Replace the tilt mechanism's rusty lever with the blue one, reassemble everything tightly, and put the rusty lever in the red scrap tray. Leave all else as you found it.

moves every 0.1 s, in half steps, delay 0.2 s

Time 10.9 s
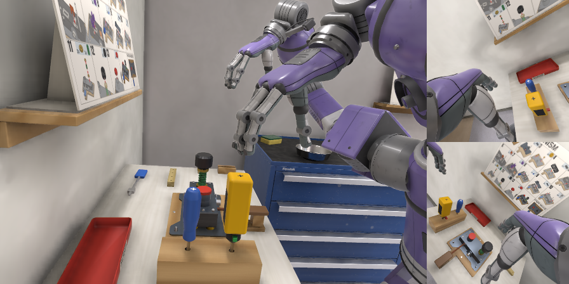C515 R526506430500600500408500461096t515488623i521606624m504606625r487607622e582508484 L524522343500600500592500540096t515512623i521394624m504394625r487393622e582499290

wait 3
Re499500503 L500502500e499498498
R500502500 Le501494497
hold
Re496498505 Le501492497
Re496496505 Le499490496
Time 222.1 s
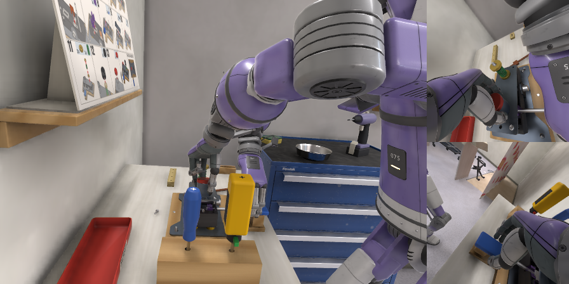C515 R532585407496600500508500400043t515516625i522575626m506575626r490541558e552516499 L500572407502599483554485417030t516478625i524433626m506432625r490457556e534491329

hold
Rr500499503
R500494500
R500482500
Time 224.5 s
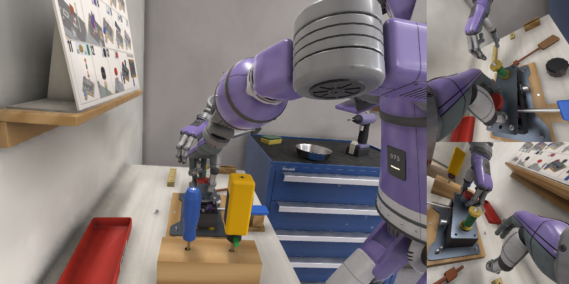C515 R485570451485596476448472420060t515510625i523584626m506585626r490540566e567504510 L500572407502599483554485417030t516478625i524433626m507432625r490457556e534491329

R498498497501502502500 Lt500481495
hold
hold
hold
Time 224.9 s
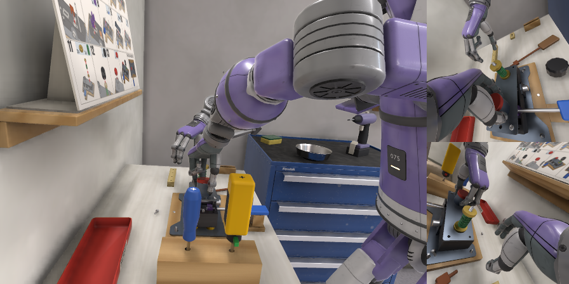C515 R483570450484596476446471421060t515510625i523584626m506585626r490540566e565506509 L500572407502599483554485417030t515478625i524433626m506432625r490457556e534491329

hold
hold
hold
hold
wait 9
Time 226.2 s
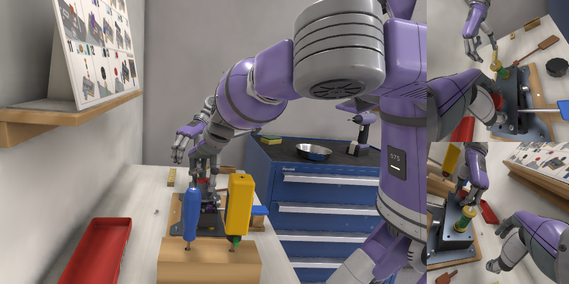C515 R483570450484596476447471421060t515510625i523584626m506585626r490540566e565505509 L500572407502599483554485417030t515478625i524433626m506432625r490457556e534491329

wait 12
Lt502481495
hold
hold
hold
hold
hold
hold
hold
hold
hold
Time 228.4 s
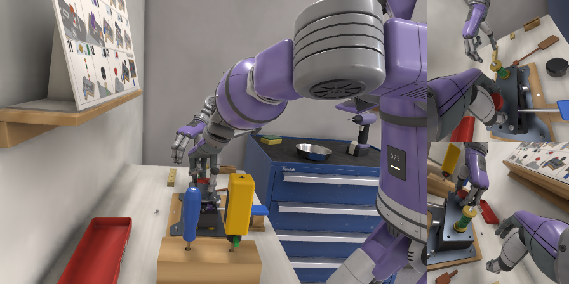C515 R483570450484596476447471421060t515510625i523584626m506585626r490540566e565505509 L500572407502599483554485417030t516478625i524433626m507432625r490457556e534491329

hold
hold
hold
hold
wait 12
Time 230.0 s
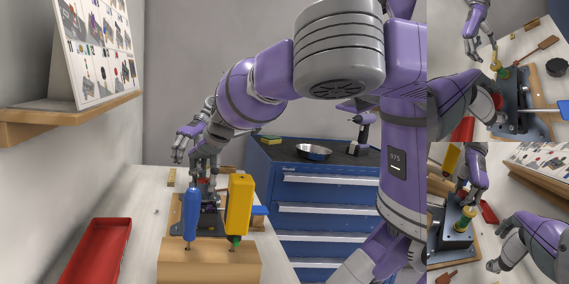C515 R483570450484596476447471421060t515510625i523584626m506585626r490540566e565505509 L500572407502599483554485417030t516478625i524433626m507432625r490457556e534491329

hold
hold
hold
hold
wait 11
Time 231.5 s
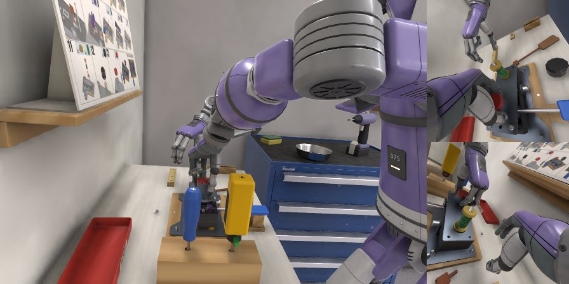C515 R483570450484596476447471421060t515510625i523584626m506585626r490540566e565505509 L500572407502599483554485417030t516478625i524433626m507432625r490457556e534491329

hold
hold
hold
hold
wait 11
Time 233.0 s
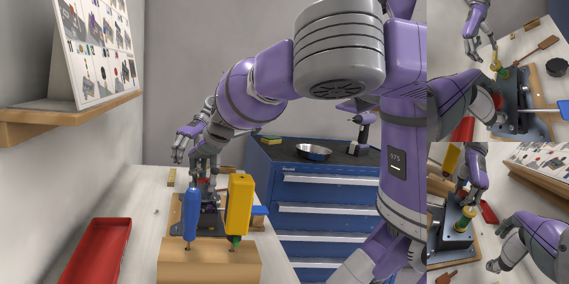C515 R483570450484596476447471421060t515510625i523584626m506585626r490540566e565505509 L500572407502599483554485417030t516478625i524433626m507432625r490457556e534491329

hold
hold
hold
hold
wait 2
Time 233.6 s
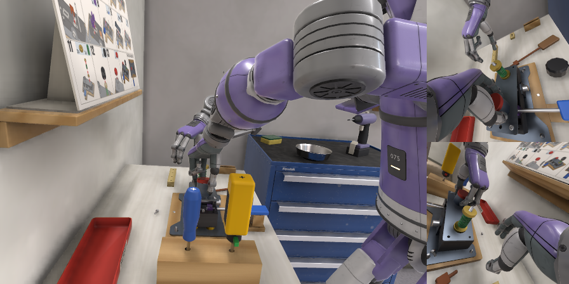C515 R483570450484596476447471421060t515510625i523584626m506585626r490540566e565505509 L500572407502599483554485417030t516478625i524433626m507432625r490457556e534491329

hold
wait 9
Lt500481495
hold
hold
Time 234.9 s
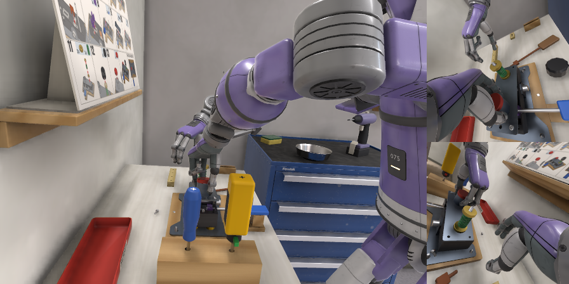C515 R483570450484596476447471421060t515510625i523584626m506585626r490540566e565505509 L500572407502599483554485417030t515478625i524433626m506432625r490457556e534491329

hold
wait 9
L501502497506500501500
L501508494511500502500
L500514493513500501500
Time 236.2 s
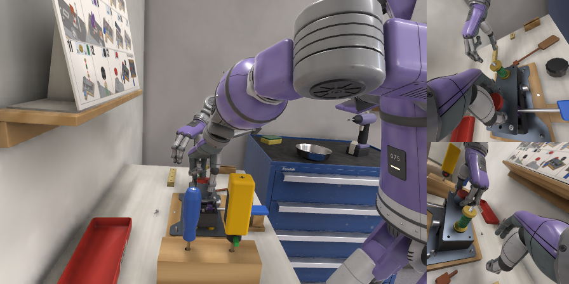C515 R483570450484596476447471421060t515510625i523584626m506585626r490540566e565505509 L500572407502599483554485417030t515478625i524433626m506432625r490457556e534491329

L500512493513500501500
L502506496510500501500
R501500502
L500498500
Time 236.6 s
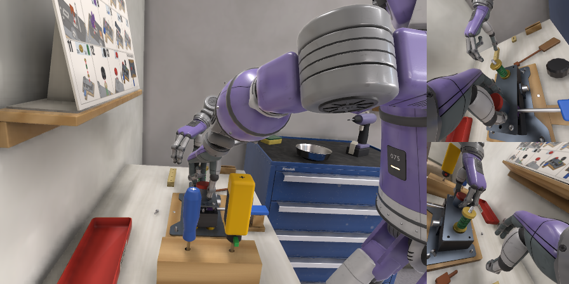C515 R483570450484596476447471421060t515510625i523584626m506585626r490540566e565506509 L500575406501600492554493416030t515477624i524433626m507431625r490457556e535495325

hold
hold
hold
Lt502481495
hold
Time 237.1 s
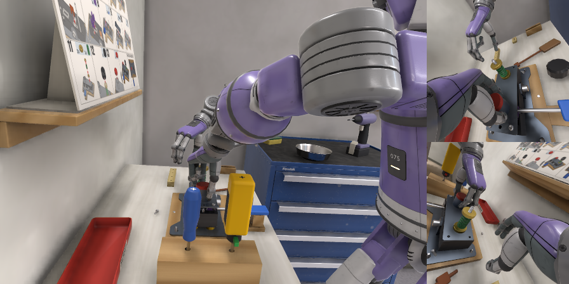C515 R483570450484596476447471421060t515510625i523584626m506585626r490540566e565505509 L500575406501600493554494416030t515477624i524433626m507432625r490457556e535495324

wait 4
L502496499
L503496501
hold
hold
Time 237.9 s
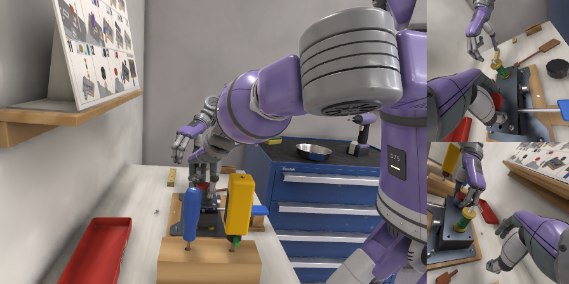C515 R483570450484596476447471421060t515510625i523584626m506585626r490540566e565505509 L500575406501600493554494416030t515477624i524433626m507432625r490457556e535495324

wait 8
L499500498503502501500
L499502498
L499506496506500501500
L499506496508500502500
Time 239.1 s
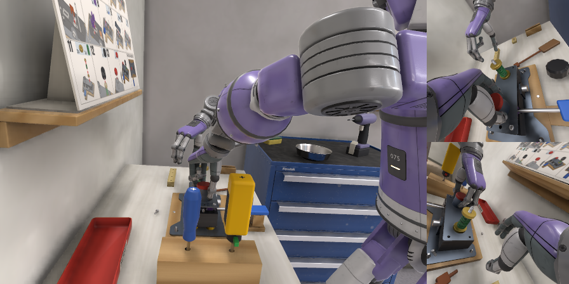C515 R483570450484596476447471421060t515510625i523584626m506585626r490540566e565505509 L500575406500600494553494416030t516477624i524433626m507432625r490457556e535496323

L501508497510500501500
L502510499507500500500
hold
hold
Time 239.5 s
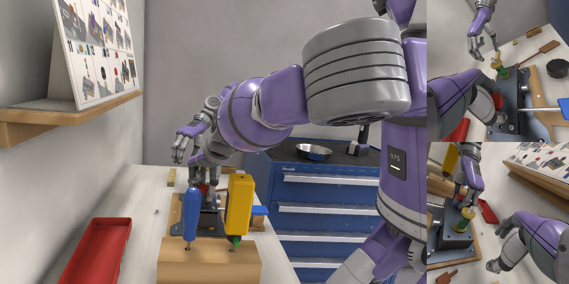C515 R483570450484596476447471421060t515510625i523584626m506585626r490540566e565505509 L500577405500600499553499415030t516478624i524433626m507432625r490457556e536498321

L500498500
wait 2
L500500500t501486497i498508498m500507497
Lt500495499i499503499m500503499
Lt500501500i500499500m500499500
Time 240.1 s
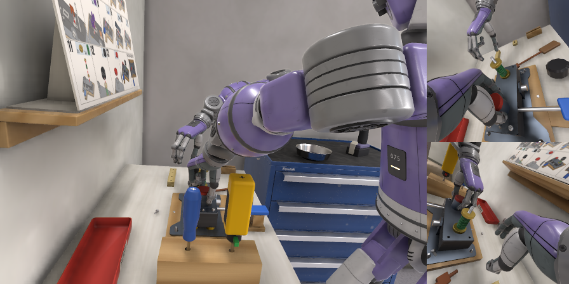C515 R483570450484596476447471421060t515510625i523584626m506585626r490540566e565505509 L500578405500600500553500415030t515478624i524433626m506432625r490457556e536500320

Lt500501500m500499500
Lt500501500i500498500m500498500
Lt500502500i500498500m500498500
Lt500505500i500493500m500494500r500501501
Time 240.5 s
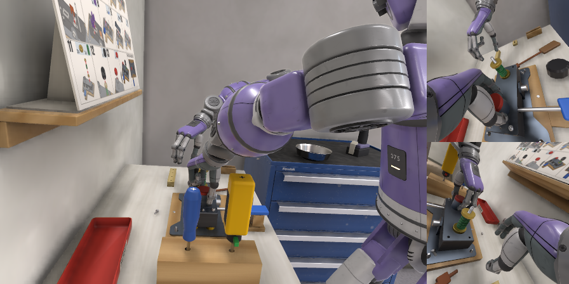C515 R483570450484596476447471421060t515510625i523584626m506585626r490540566e565505509 L500578405500600500553500415034t515480625i524432626m507430625r490457556e536500320

Lt500509500i500488500m500489500r500501505
Li500489500m500490500r500503506
Lt500504500r500502506
Lr500501505
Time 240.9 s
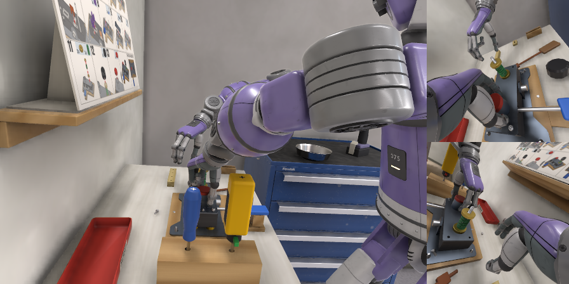C515 R483570450484596476447471421060t515510625i523584626m506585626r490540566e565505509 L500578405500600500553500415045t515485625i524424626m507424625r490458558e536500320

hold
Lr500500502
L500490500r500500501
L500478500
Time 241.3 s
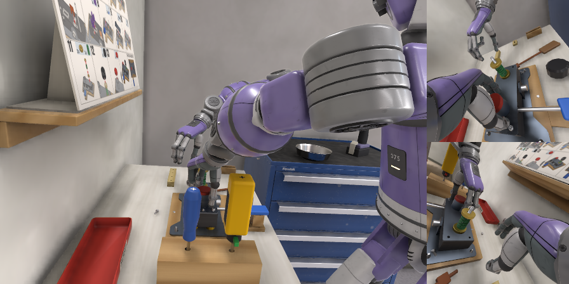C515 R483570450484596476447471421060t515510625i523584626m506585626r490540566e565505509 L500578405500600500553500415055t515489625i524418626m507418625r490460565e536500320

L500460500e501468494
L500446500e501458494
L500438500e503456493
L500438500e505460492
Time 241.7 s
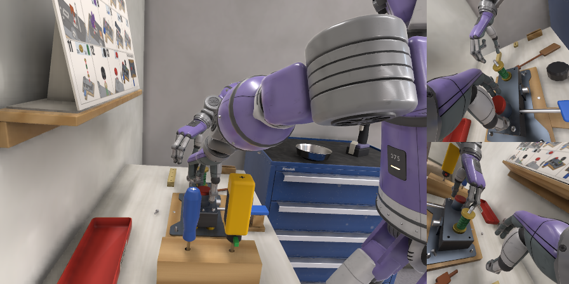C515 R483570450484596476447471421060t515510625i523584626m506585626r490540566e565505509 L500573405500600500553500415056t515489625i524418626m507418625r490460566e536496320

L500448500
L500466500
L500486500
L500494500
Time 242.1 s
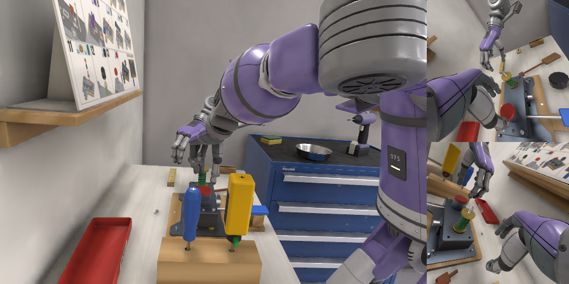C515 R483570450484596476447471421060t515510625i523584626m506585626r490540566e565506509 L500561405500600500553500415056t515489625i524418626m507418625r490460566e537488318

hold
hold
hold
Rt500497500i499503500m499495498
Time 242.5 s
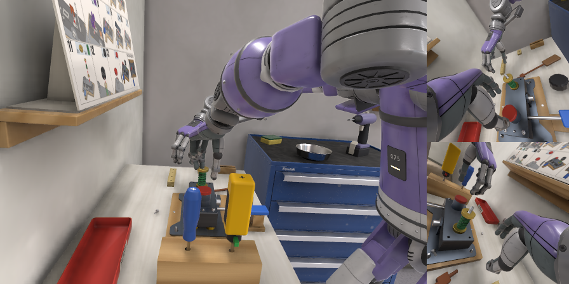C515 R483570450484596476447471421060t515510625i523584626m506585626r490540566e565506509 L500559405500600500553500415056t515489625i524418626m507418625r490460566e537487318

Rt500491501i497510501m499481489
Rt500484500i494517499m499463468
Rt501482498i494516497m500467460
Ri495510497m501482463
Rt500493498m501495480
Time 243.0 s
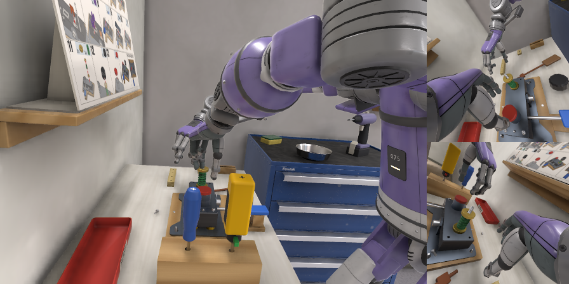C515 R483570450484596476447471421064t514497625i519599626m505554603r490540566e565506509 L500559405500600500553500415056t515489625i524418626m507418625r490460566e537487318

hold
Rt500499500m500500497
Rm500500499
R499500498t500508502i500491502
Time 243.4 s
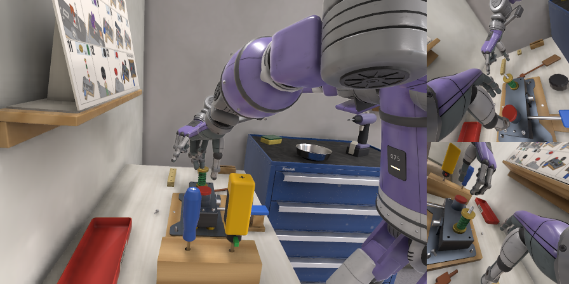C515 R483570450484596476447471421072t515488623i515606623m506544575r490540566e565506509 L500559405500600500553500415056t515489625i524418626m507418625r490460566e537487318

R489502490505496497500t500512501i500485502
R477504479511490495500t500512501i500483496
R455506460521480491500t500509499i500487491
R437510443529472486500t500509493i500489483e395502427
